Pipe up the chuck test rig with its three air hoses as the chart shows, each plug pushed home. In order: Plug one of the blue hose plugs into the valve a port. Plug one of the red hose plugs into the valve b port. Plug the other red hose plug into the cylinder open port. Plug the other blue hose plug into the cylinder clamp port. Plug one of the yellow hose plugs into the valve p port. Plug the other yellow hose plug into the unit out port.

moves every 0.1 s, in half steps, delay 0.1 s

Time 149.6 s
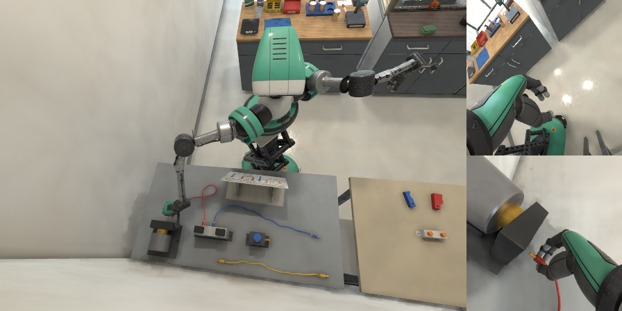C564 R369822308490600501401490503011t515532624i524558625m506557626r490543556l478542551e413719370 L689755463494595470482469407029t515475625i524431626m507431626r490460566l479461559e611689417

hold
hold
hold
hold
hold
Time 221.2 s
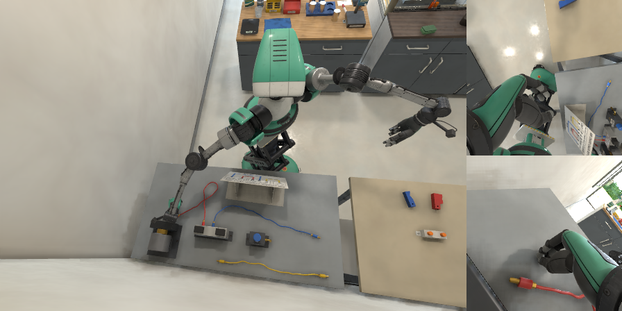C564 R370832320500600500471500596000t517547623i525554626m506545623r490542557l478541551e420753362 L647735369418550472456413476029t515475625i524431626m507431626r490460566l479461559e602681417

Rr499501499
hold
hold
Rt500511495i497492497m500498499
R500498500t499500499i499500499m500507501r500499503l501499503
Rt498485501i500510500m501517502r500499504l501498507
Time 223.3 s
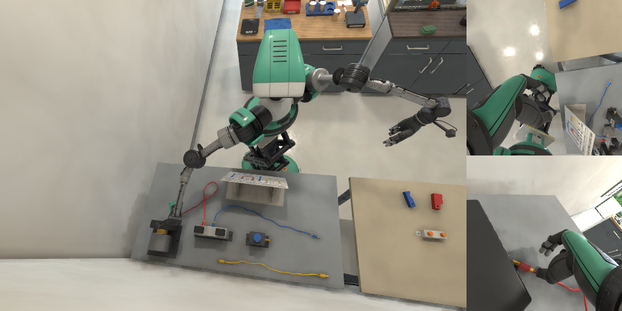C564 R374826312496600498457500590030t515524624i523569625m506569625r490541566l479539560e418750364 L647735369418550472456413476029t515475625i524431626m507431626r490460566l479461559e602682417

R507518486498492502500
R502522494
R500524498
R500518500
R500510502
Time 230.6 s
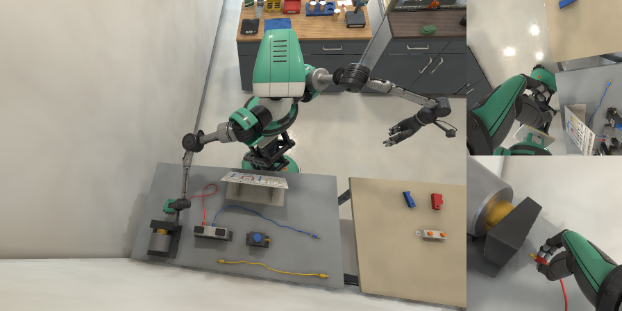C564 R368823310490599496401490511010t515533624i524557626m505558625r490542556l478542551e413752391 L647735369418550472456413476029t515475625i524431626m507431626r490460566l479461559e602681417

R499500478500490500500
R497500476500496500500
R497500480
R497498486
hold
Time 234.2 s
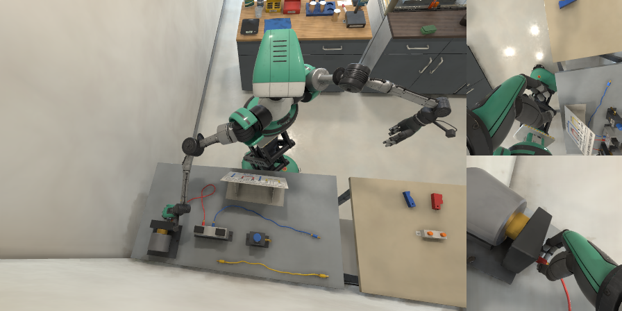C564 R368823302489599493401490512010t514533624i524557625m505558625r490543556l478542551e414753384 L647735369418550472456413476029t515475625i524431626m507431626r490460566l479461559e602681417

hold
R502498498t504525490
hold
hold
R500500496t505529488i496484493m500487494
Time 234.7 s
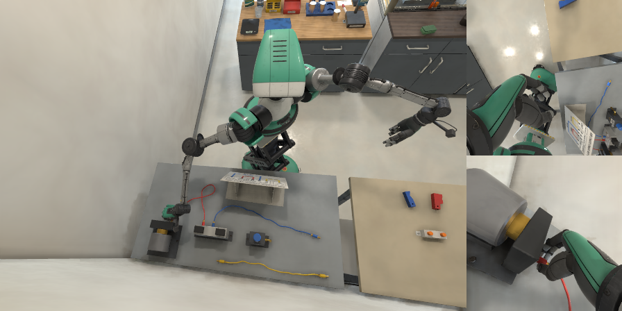C564 R368822302489599493401490512010t514533624i524557625m505558625r490543556l478542551e414752383 L647735369418550472456413476029t515475625i524431626m507431626r490460566l479461559e602681417

R502498494t505532486i496482492m500486493
R502498492
R502498492t506532485
R502498490
R502498490
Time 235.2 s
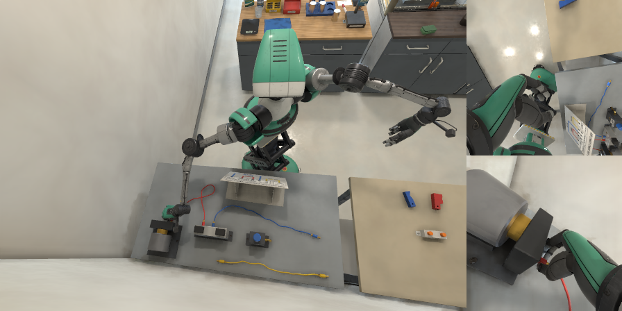C564 R368822301489599493401490512009t514533624i525557625m506558625r490543556l478542551e414752382 L647735369418550472456413476029t515475625i524431626m507431626r490460566l479461559e602681417

hold
R502498494
hold
hold
R502500492t506537481i494479490m499483491
R501500488t507541478i494477489m499481490
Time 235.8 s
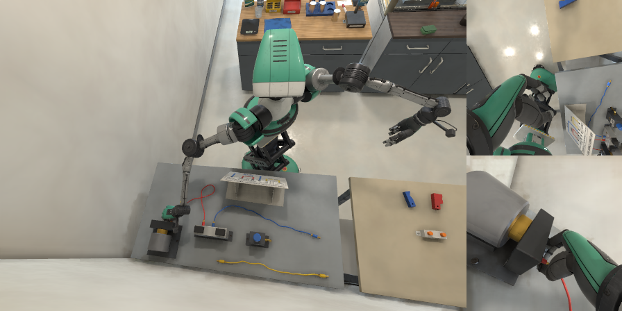C564 R367822300489599493401490512009t514533624i525557625m506558625r490543556l478542551e414752381 L647735369418550471456413476029t515475625i524431626m507431626r490460566l479461559e602681417

R501498486496498500500t508542477i493476488m498481489
R503498484494498500500t508542476
R503500482m499480489
R503500478494498500500
R503500476
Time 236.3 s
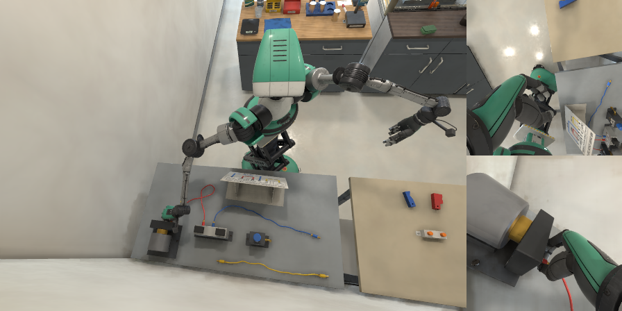C564 R367822300488599492401489513009t513533624i524556625m507557625r490543556l478542551e414753381 L647734369418549471456413476029t515475625i524431626m507431626r490460566l479461559e602681417

R505500476
R505500472496496500500t509541477i495478490
R503500470
hold
R505500474
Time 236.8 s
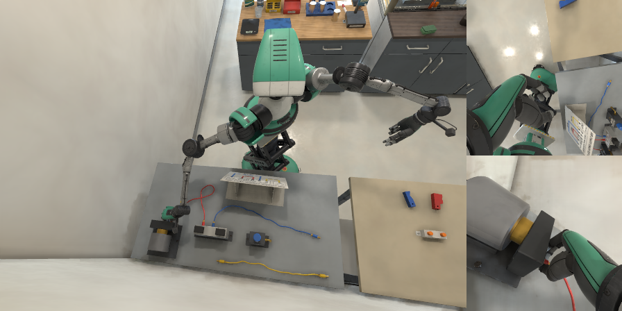C564 R367822299488599490401489513009t509533623i523556626m506558625r490543556l478542551e414753380 L647734370418549471456413476029t515475625i524431626m507431626r490460566l479461559e602681417

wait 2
R503500482498496500500
R501500488
R502500492500498500500
R502500496
hold
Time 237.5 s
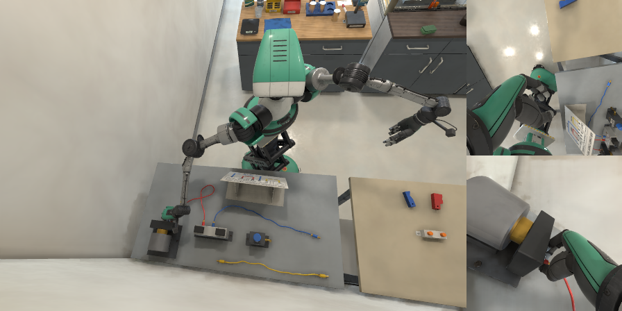C564 R367822299488599491401489513009t510534623i524556626m506558625r490543556l478542551e414753381 L647735369418549471456413476029t515475625i524431626m507431626r490460566l479461559e602681417

hold
R502500494500498500500
hold
R502502494t507532486i496483492m499484492
Rt502512497i499494498m500494498
Rt500499500i501500500m500501500
Rt500499500i501501500
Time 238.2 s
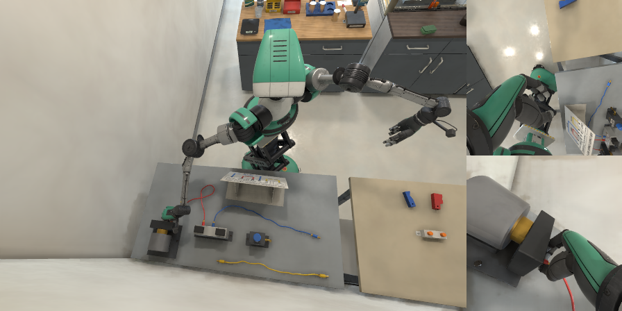C564 R367822299488599491401489512010t510532624i523557626m506558625r490543556l478542551e414753381 L647735369418549471456413476029t515475625i524431626m507431626r490460566l479461559e602681417

Rt500499500i500502500m500502500
Rt501499500i500502500m500502500
Rt501496500i500507500m500506500r500499501l500499501
Rt504494500i500510499m500507500r500499502l500500503
Rt504496500i500511499m500505500r500499505l500499504
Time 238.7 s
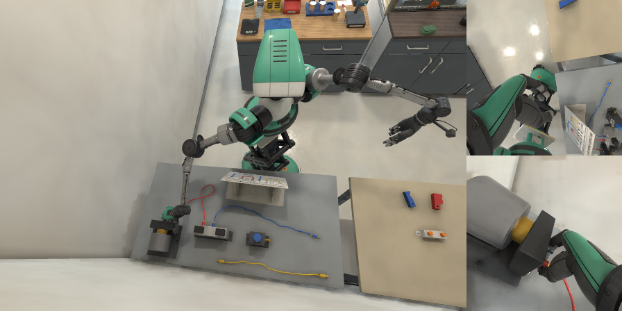C564 R367822299488599490401489512019t511528624i523561626m506563625r490542556l478542551e414753381 L647735369418550471456413476029t515475625i524431626m507431626r490460566l479461559e602681417

Rt503499500i500509499r500499504l501498506
Rr500499507
Ri501503500l500499502
Ri501501501r500499504l500500502
R500498504502498500500t501501501i501500501r500500502
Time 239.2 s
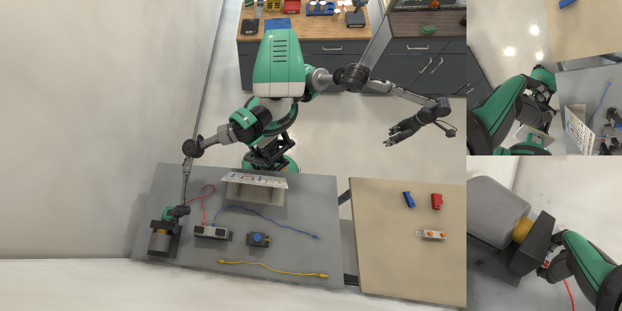C564 R367822299488599490401489512027t514526624i523570624m506566625r490541564l478540558e414753381 L647735369418550472456413476029t515475625i524431626m507431626r490460566l479461559e602681417

R502498508506498500500i501499501
R503500512506498500500t501501500i501498500r500500501
R503500512506498500500i500497500l501499501
R500500510i500497500
hold
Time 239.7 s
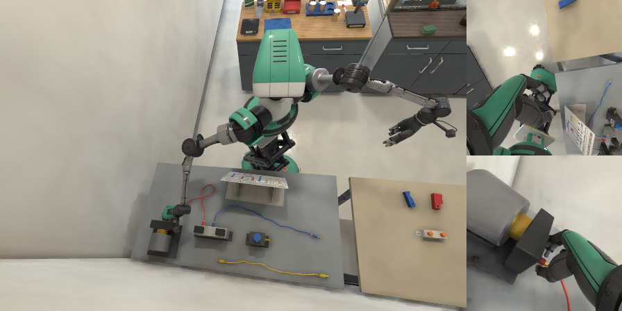C564 R368822301488599494401489510025t515527624i524568625m506566625r490540566l478539559e414752382 L647735369418550472456413476029t515475625i524431626m507431626r490460566l479461559e602681417

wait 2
Rt500504500i499495500m500495500
hold
Ri500494500m500495500
Rt500503500i500495500m500495500
Rt500499500i500495500m500495500
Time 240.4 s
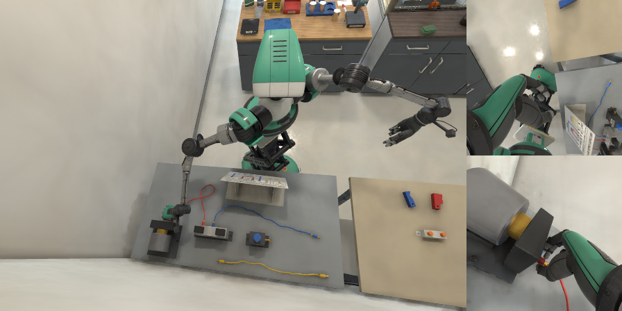C564 R368822301488599495401489510017t515530624i523562626m506562625r490540566l479539560e413752382 L647735369418550472456413476029t515475625i524431626m507431626r490460566l479461559e602681417

Ri500494500m500495500
Rt500501500i500499500m500499500
Rt501518495i499492497m500493497r500500498l500500499
Rt504535486i497485493m499486492r500500497l500500497
Rt506544476i496479489m498480488l501500497
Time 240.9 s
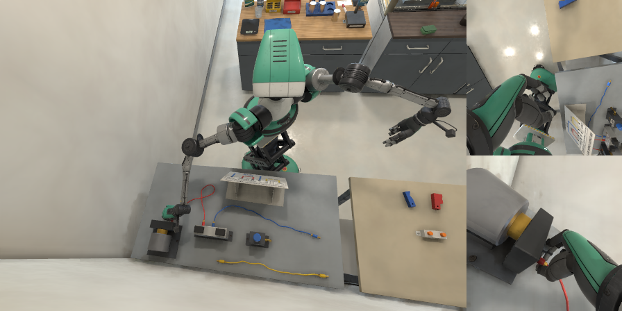C564 R368822301488599495401489510013t515530624i524558626m506557626r490540566l479539560e413752382 L647735369418550472456413476029t515475625i524431626m507431626r490460566l479461559e602681417

Rt506542477r500500497
Rt506542477i496477489m498479488r500500497l501501497
hold
Rr500500497
Rt505543476i495476489m498479488r500500497l500500498
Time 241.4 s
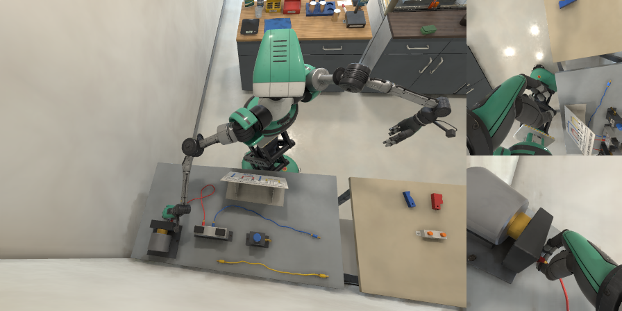C564 R368822302488599495401489510008t517534624i524557625m507555625r490540561l479540555e413752383 L647735369418550472456413476029t515475625i524431626m507431626r490460566l479461559e602681417

R502500494
R502500490r500501497l500500498
R503500486498498500500
R503500484t505545475i494476489m499479488l500501499
R503500480
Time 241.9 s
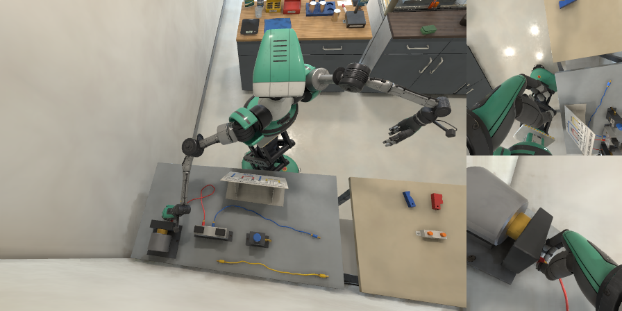C564 R368822302488599495401489510008t516533624i525557625m506554625r490540558l479540553e414752382 L647735369418549472456413476029t515475625i524431626m507431626r490460566l479461559e602681417

R503500478r500501499l500501499
R505502476
R505502474i495475488m499478487r499501499l500501499
R505502472
R505502470
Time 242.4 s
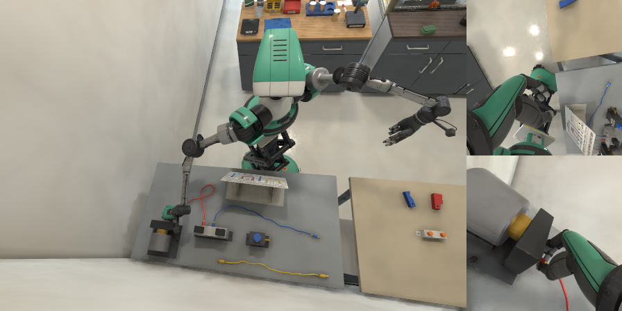C564 R368822301488599495401489511008t515533624i523557626m505554625r490542556l478541551e414752380 L647734370418549471456413476029t515475625i524431626m507431626r490460566l479461559e602681417

R505502474t506546475r500502500
hold
R505502474
hold
hold
R503502482
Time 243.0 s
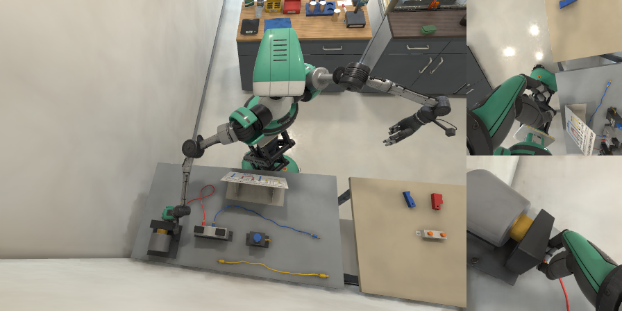C564 R368822300488599495401489511008t515533625i524557626m506555625r490543556l478542551e414752379 L647734370418549471456413476029t515475625i524431626m507431626r490460566l479461559e602681417

R502500490e500508510
R500500498
R500500504
R500500506
R500500508
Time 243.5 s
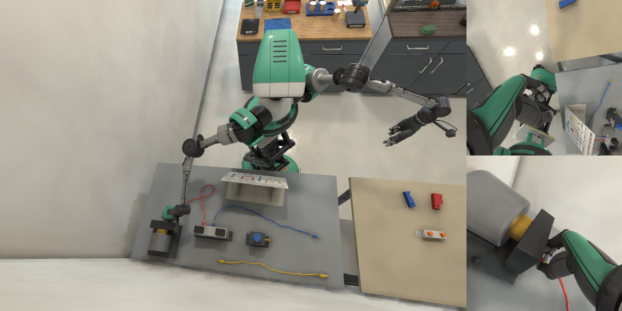C564 R368822301488599494401489510007t517534625i524557626m506555626r490544556l478542551e414753382 L647735369418550471456413475029t515475625i524431626m507431626r490460566l479461559e602681417

hold
hold
Rt504545475i494475488
Rt502535484i496482492m499486491r500499501l500499501
Rt499510496i499498497m500502497r500499504l501499503
Rt497493500i500511500m499513500r500498505l501498507
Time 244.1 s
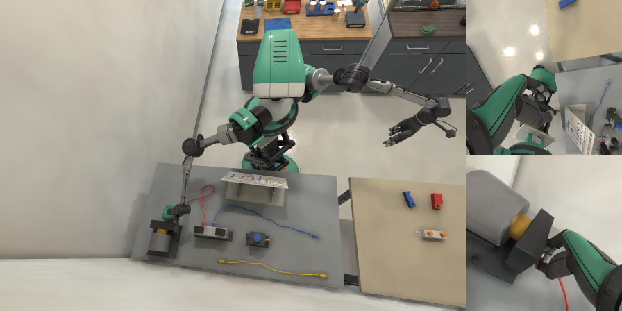C564 R368822301488599494401489509008t518533625i525557626m509555625r490543557l478541551e414753383 L647735369418550472456413475029t515475625i524431626m507431626r490460566l479461559e602681417

Rt496490499i500512499m497515500r500498508l501499505
Rt496489500i499511499m498514501
Ri499505500m500505501r500498503l500500502
R500500500t500498500i499501500r500500502
Rt500501500i500499500r500500501l500500502
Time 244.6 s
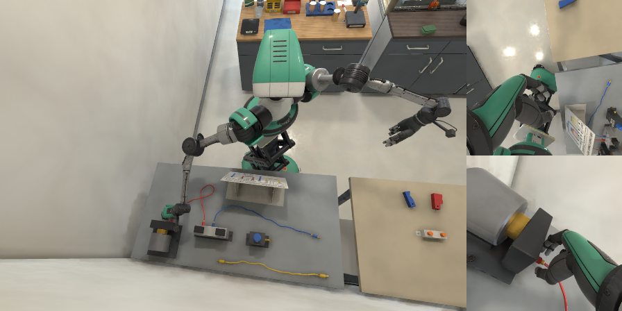C564 R367822302488599494401489510033t515523624i524571626m506570626r490540565l478540558e414753384 L647735369418550472456413476029t515475625i524431626m507431626r490460566l479461559e602681417

Rm500499500
R500496500i500499500
R502478502498500500500l501499501
R502454506496500500500
R507430512
R511414514500500496500
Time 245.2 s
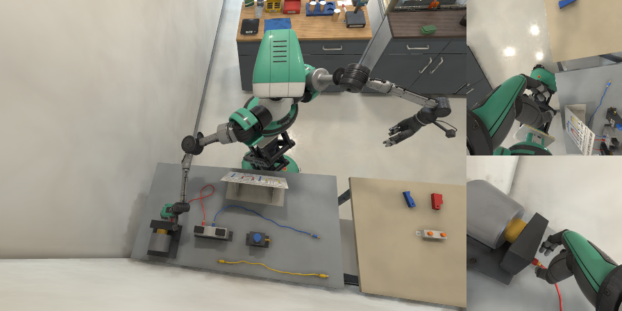C564 R368816303488599492401489510030t515524624i524569625m506570626r490540566l479539560e413752386 L647735369418550472456413476029t515475625i524431626m507431626r490460566l479461559e602681417

R524406505507502488500
R538406492513502479500
R553412480513498475500
R561418473509496476500e500488466
R569424471503492478500e503498474
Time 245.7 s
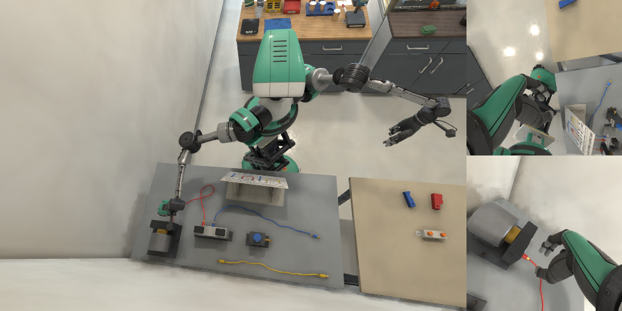C564 R378792302502600499400502509030t515524624i524569625m506570626r490540566l479539560e411745387 L647735369418550471456413476029t515475625i524431626m507431626r490460566l479461559e602681417

R573426473495490482500
R575428477489488484500
R577428474483486487500e500494494
R579432474479486487500e496482502
R581434476477486489500e494474506
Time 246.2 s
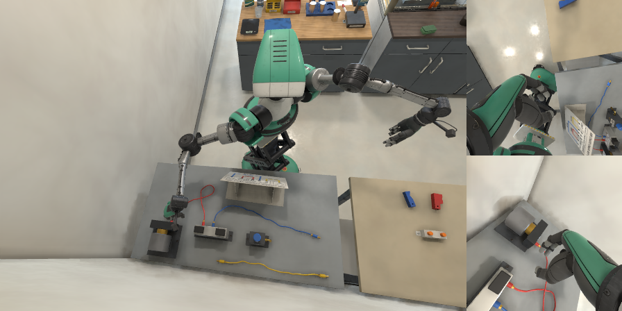C564 R397773295517598491401516498030t515524624i524569625m506570626r490540566l479539560e411744383 L647735369418550472456413476029t515475625i524431626m507431626r490460566l479461559e602681417

R583438478475484489500e496486506
R585440478473484487500e500502502
R587446478473484487500e502514498
R591450478473482487500e504514492
R593458478473480487500e505518488
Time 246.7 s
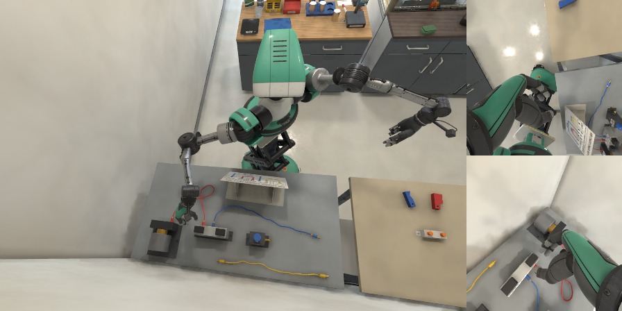C564 R420757288528592472405523479030t515524624i524569625m506570626r490540566l479539560e411742383 L647735369418550472456413476029t515475625i524431626m507431626r490460566l479461559e602681417

R595462478475480485500
R597472478477480485500
R597478480479478485500
R591488482483478487500
R577496484487480489500
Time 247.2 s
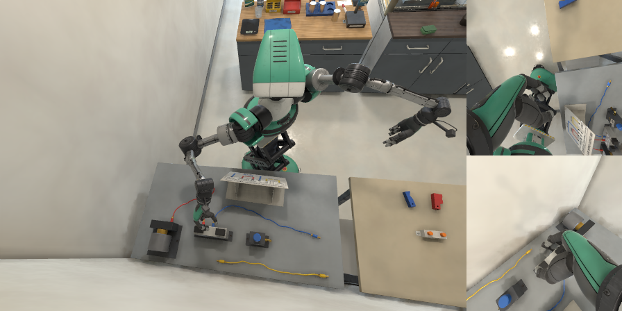C564 R446749282545580461414527457030t515524624i524569625m506570626r490540566l479539560e412745379 L647735369418550472456413476029t515475625i524431626m507431626r490460566l479461559e602681417

R546500490494488492500
Re504508494
hold
hold
R528512495502492500500
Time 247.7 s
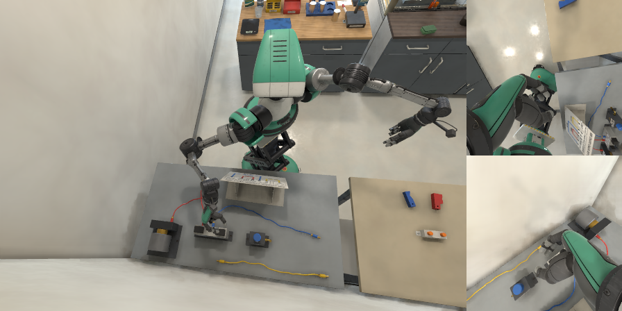C564 R455749280551577461419529450030t515524624i524569625m506570626r490540566l479539560e413746377 L647735369418550472456413476029t515475625i524431626m507431626r490460566l479461559e602681417

R562522489504484498500
R583530486506480498500
R591536486508476500500
R597540486508474500500
R597540486508474500500e518480445
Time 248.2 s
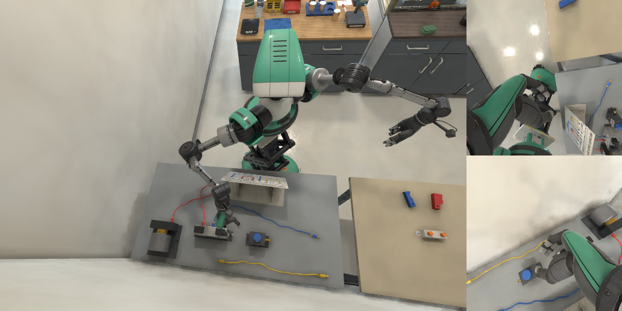C564 R473756278557578474428532439030t515524624i524569625m506570626r490540566l479539560e414743370 L647735369418550471456413476029t515475625i524431626m507431626r490460566l479461559e602681417

R598540488508476502500e523478439
R596542488508476504500
R598544490506476506500
R598544490504478508500
R596548492505480512500
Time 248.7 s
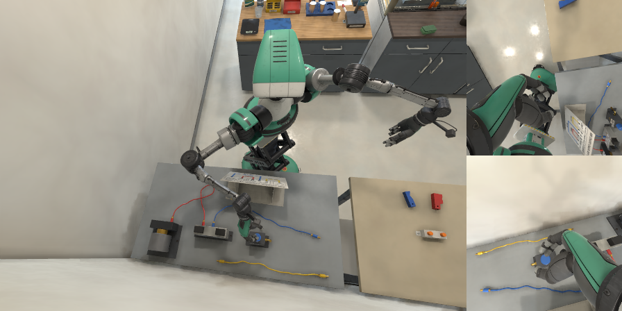C564 R499768275558581493442535426030t515524624i524569625m506570626r490540566l479539560e420736354 L647735369418550472456413476029t515475625i524431626m507431626r490460566l479461559e602682417

R594548494503480514500
R594550496501480514500
R594552498501482516500
R594554500499484518500e583474432
R594554502497484520500e593476438
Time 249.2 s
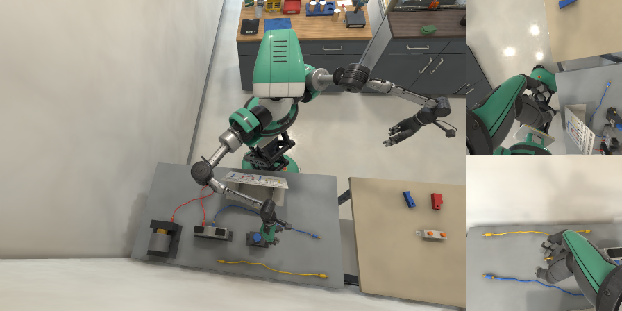C564 R523782274547588505451530418030t515524624i524569625m506570626r490540566l479539560e436728336 L647735369418550471456414476029t515475625i524431626m507431626r490460566l479461559e601681417

R592556502495486522500e602482443
R590560502495488522500e610490451
R592558504495488522500
R592556504493488524500
R590558506491490526500
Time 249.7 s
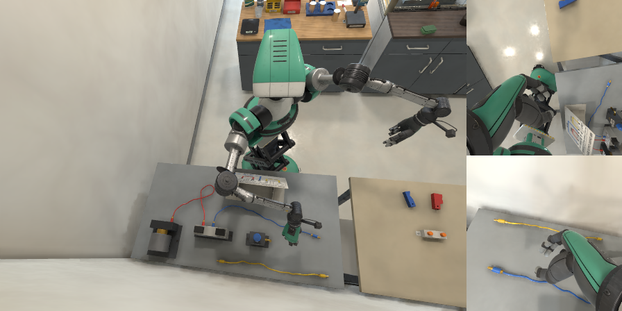C564 R547797275527596507457518411030t515524624i524569625m506570626r490540566l479539560e463724322 L647735369418550471456413476029t515475625i524431626m507431626r490460566l479461559e602681417

R590560506491492524500
R586558506491492524500e630526504
R578554506491494522500e621526517
R564542505493496518500
R548530504495496514500
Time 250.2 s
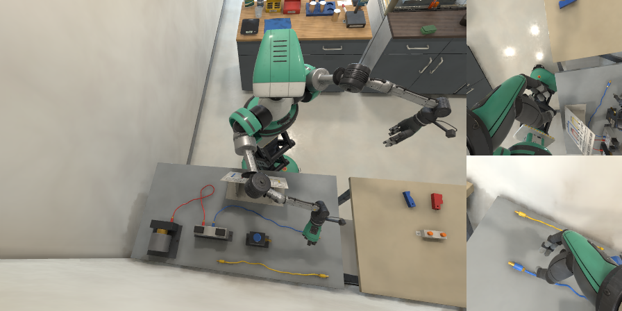C564 R569813276505600502462503408030t515524624i524569625m506570626r490540566l479539560e497730320 L647735369418550471456413475029t515475625i524431626m507431626r490460566l479461559e602681417

R526518503496498508500
hold
hold
hold
hold
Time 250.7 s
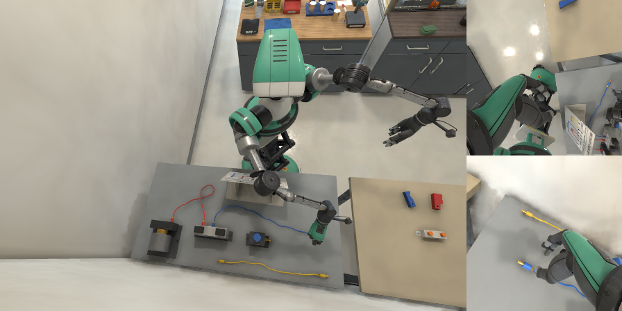C564 R573816276500600500463500407030t515524624i524569625m506570626r490540566l479539560e508734324 L647735369418550472456413476029t515475625i524431626m507431626r490460566l479461559e602681417

hold
hold
hold
hold
R500520504
R502542508500498500500
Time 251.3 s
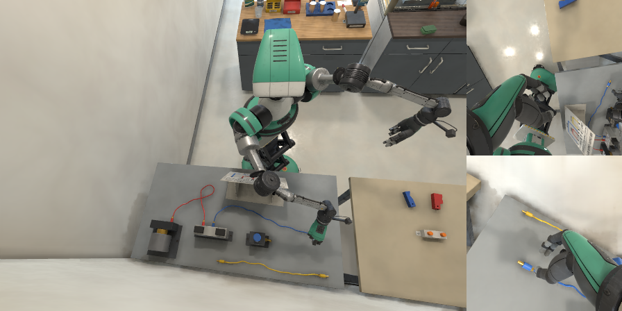C564 R573816276500600500463500407030t515524624i524569625m506570626r490540566l479539560e508734324 L647735369418550472456413476029t515475625i524431626m507431626r490460566l479461559e602681417

R504554510
R504552508
R502546504500498498500
R500538502
R498530500
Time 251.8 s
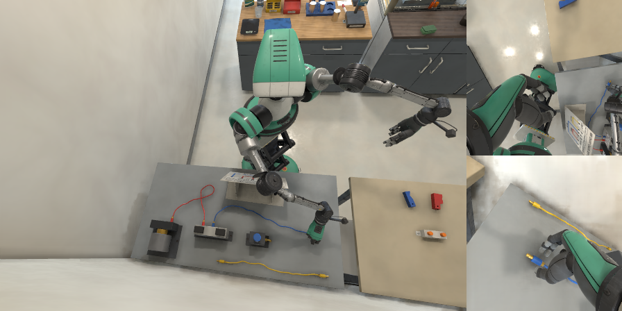C564 R574830278500600500464500407030t515524624i524569625m506570626r490540566l479539560e511741326 L647735369418550472456413476029t515475625i524431626m507431626r490460566l479461559e602681417

R498522500e510510504
R500512500
hold
hold
Rt501500500
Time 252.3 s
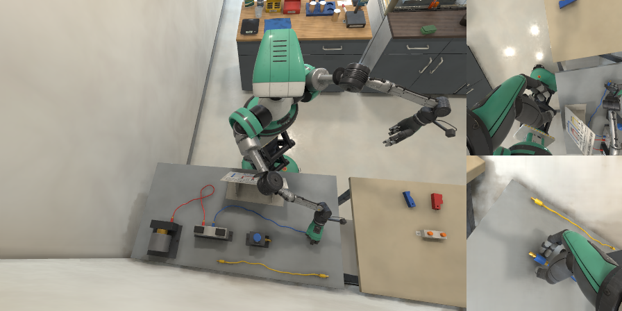C564 R574833278501600500464500407030t514524624i524569625m506569625r490540566l479539560e512743326 L647734369418550471456413476029t515475625i524431626m507431626r490460566l479461559e602681417

Rt501502500i500497500m500497500
R500502502t501504500i500495500m500495500
R502500500
Rt501504500i500495500m500495500
R500502500t500504500i500495500m500495500
Ri500495500m500495500
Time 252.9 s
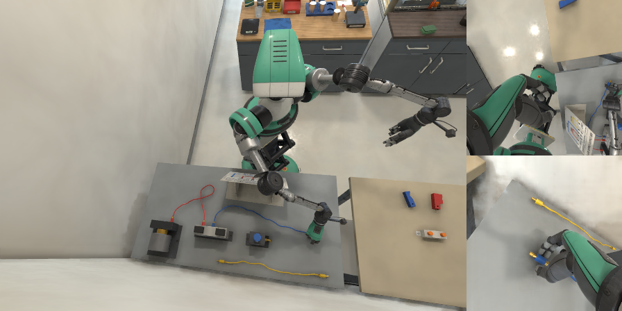C564 R574833278501600500464500407022t515528624i524564625m506564625r490540566l479539560e512743326 L647735369418550472456413476029t515475625i524431626m507431626r490460566l479461559e602681417

Rt500504500i500495500m500495500
Rt500504500i500495500m500495500
Rt500504500i500495500m500495500
R498496500t500501500i500499500m500499500
R498490500t501506499i499498499m500498499r500500499l500500499
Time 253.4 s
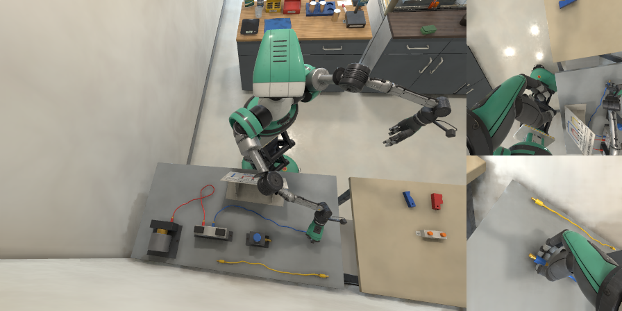C564 R574833278501600500464500407013t515530625i524557626m506558626r490540566l479539560e512743326 L647735369418550471456413476029t515475625i524431626m507431626r490460566l479461559e602681417

R500474500t501511497i499496498m500497498r500500497l500500498
R500460500t501513496i499495498m500495497l501500497
R500450500r500500497
R500448502t501512497i499493498m499493497r500500497l501501497
R500466500r500500497
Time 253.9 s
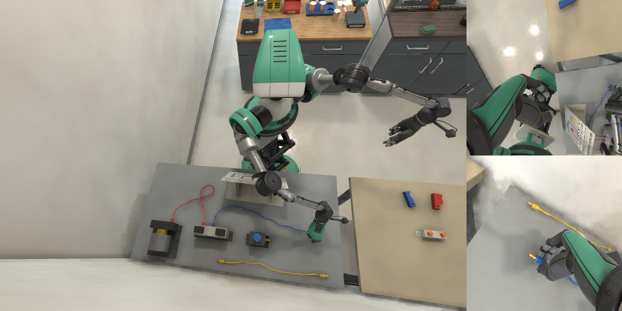C564 R574826278501600500464500407011t515532624i524557626m507558625r490540563l479539557e510739325 L647735369418549472456413476029t515475625i524431626m507431626r490460566l479461559e602681417

R500488500t501512497r500500497l500500498
Rr500500497l500500498
hold
R500494500t502516495i498493497m500493497r500501498l500501498
R494470500504496498500t503524492i497489496m500489495e486474493
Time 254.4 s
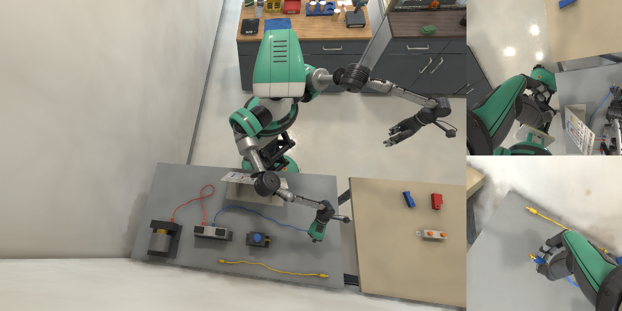C564 R574821278501600500464500407011t515531625i524557626m506557625r490540559l479540554e508737324 L647735369418549472456413476029t515475625i524431626m507431626r490460566l479461559e602681417

R486444499508492496500t503527490i497487495m499488494r500501498
R476420495516486491500m499487494r499501498l500501499
R466412494523480487500
R460404494525480485500r499501499l500501499
R456404498523480485500e408460492
